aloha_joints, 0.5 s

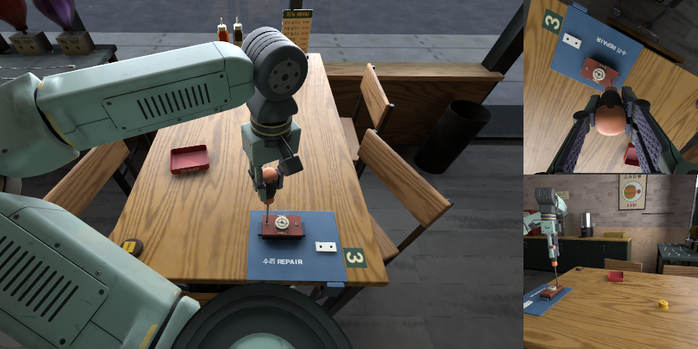R joints -70 109 68 133 61 92 88, 537 -15 205, 0 0 -100, -42 91 0, 31. Torso joints 602. Base. Head 0 50. Camera 233 0 597, 64 0 -77, 0 -100 0
[-1.226, 1.901, 1.186, 2.323, 1.064, 1.605, 1.540, 0.25, 0.602, 0.000, 0.000, 0.000, 0.001, 0.872]

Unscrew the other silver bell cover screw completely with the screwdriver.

[-1.228, 1.916, 1.193, 2.321, 1.067, 1.593, 0.379, 0.18, 0.602, 0.000, 0.000, 0.000, 0.000, 0.872]
